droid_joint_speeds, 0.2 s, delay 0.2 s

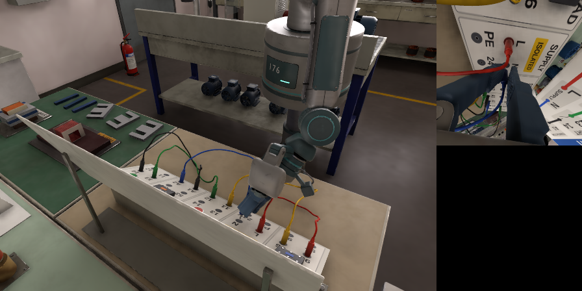R joints -39 69 89 89 -32 31, 619 313 913, 58 -21 -78, 81 11 57, 11. Torso joints 405. Camera 917 609 1418, -48 -64 -60, -78 62 -4

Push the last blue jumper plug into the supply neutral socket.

[0.00, 0.06, -0.08, 0.03, 0.00, -0.03, 1.00, 0.000]
